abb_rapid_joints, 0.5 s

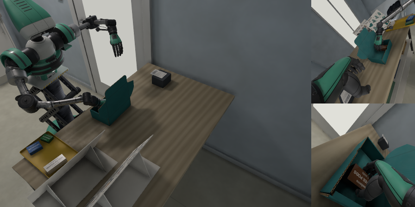R joints 68 35 -66 79 87 -58 -55, 584 -80 853, 21 -2 -98, 11 99 0, 49, tips 15 14 124, 21 78 126, 4 78 125, -12 79 121, -27 74 109. L joints 57 87 -33 117 109 -61 -17, 457 275 1087, 12 -12 -99, -69 70 -17, 50, tips 14 -15 124, 21 -79 125, 4 -80 125, -13 -80 122, -27 -82 109. Torso joints 250. Base. Camera 1356 -885 1931, -32 65 -69, 90 43 -1
T_ROB_R: MoveAbsJ [67.7,34.8,-66.4,78.6,87.0,-57.6,-55.0], vmax, fine, tool0;
T_ROB_R: g_MoveTo 49.5;
T_ROB_R: Set_thumb [14.5,13.7,124.5];
T_ROB_R: Set_index [21.3,78.0,125.7];
T_ROB_R: Set_middle [3.9,78.3,125.5];
T_ROB_R: Set_ring [-12.4,78.8,121.4];
T_ROB_R: Set_little [-27.1,74.3,109.3];
T_ROB_L: MoveAbsJ [57.3,86.6,-33.3,116.5,109.1,-61.5,-17.4], vmax, fine, tool0;
T_ROB_L: g_MoveTo 49.7;
T_ROB_L: Set_thumb [14.4,-14.8,123.8];
T_ROB_L: Set_index [20.9,-79.3,125.1];
T_ROB_L: Set_middle [4.0,-79.6,124.8];
T_ROB_L: Set_ring [-13.0,-80.1,121.9];
T_ROB_L: Set_little [-27.4,-82.1,109.2];
Set_torso [249.8];
Set_base [0.0,0.0,0.0];

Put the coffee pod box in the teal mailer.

T_ROB_R: MoveAbsJ [67.9,34.8,-68.2,77.7,87.9,-55.9,-55.9], vmax, fine, tool0;
T_ROB_R: g_MoveTo 42.9;
T_ROB_R: Set_thumb [14.6,15.6,124.4];
T_ROB_R: Set_index [21.4,77.0,125.7];
T_ROB_R: Set_middle [3.9,77.8,125.5];
T_ROB_R: Set_little [-27.2,74.2,109.3];
T_ROB_L: g_MoveTo 50.0;
T_ROB_L: Set_thumb [14.6,-14.5,123.8];
T_ROB_L: Set_index [20.9,-79.5,125.1];
T_ROB_L: Set_middle [4.1,-79.7,124.8];
T_ROB_L: Set_ring [-12.9,-80.3,121.9];
T_ROB_L: Set_little [-27.4,-82.2,109.2];
Set_base [0.0,-0.1,0.0];
